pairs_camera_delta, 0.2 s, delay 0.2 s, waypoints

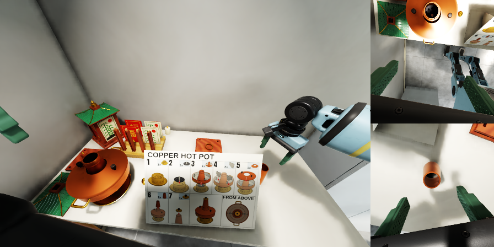R 355 121 503, 0 78 62, -40 -57 72, 80. L -355 13 226, 0 78 62, 98 12 -16, 110. Base. Camera 615, 0 -79 -62

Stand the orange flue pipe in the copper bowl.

R: position x=+2 y=+49 z=+37 rotation rx=+0.1 ry=-0.3 rz=-0.2 | L: position x=+0 y=+0 z=+0 rotation rx=-0.2 ry=-0.1 rz=+0.0 | base forward=+0 left=+0 turn_left=+0.0
